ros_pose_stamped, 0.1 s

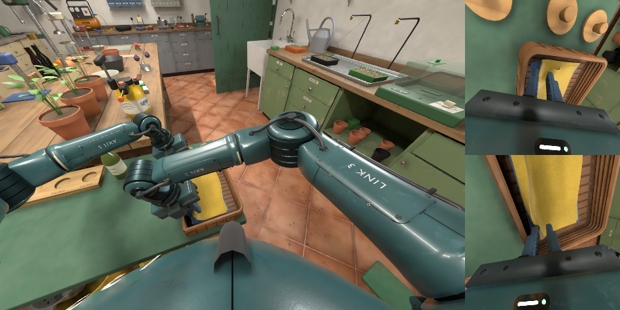R 325 117 839, 11 -30 -95, 33 -89 32, 16. L 519 184 840, 11 -31 -94, 32 -89 33, 16. Base. Head 0 45. Camera 111 0 1294, 71 0 -71, 0 -100 0
right_pose: {position: {x: 0.3247, y: 0.1175, z: 0.8394}, orientation: {x: 0.971, y: 0.174, z: 0.030, w: 0.162}}
right_gripper: {position: 0.0163}
left_pose: {position: {x: 0.5190, y: 0.1842, z: 0.8397}, orientation: {x: 0.971, y: 0.168, z: 0.029, w: 0.166}}
left_gripper: {position: 0.0158}
base: {forward: 0.0000, left: 0.0000, turn_left: 0.000}
head: {pan: 0.000, tilt: 0.785}

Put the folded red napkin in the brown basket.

right_pose: {position: {x: 0.3242, y: 0.1188, z: 0.8424}, orientation: {x: 0.971, y: 0.178, z: 0.031, w: 0.158}}
left_pose: {position: {x: 0.5189, y: 0.1857, z: 0.8418}, orientation: {x: 0.971, y: 0.170, z: 0.029, w: 0.166}}
head: {pan: 0.002, tilt: 0.783}
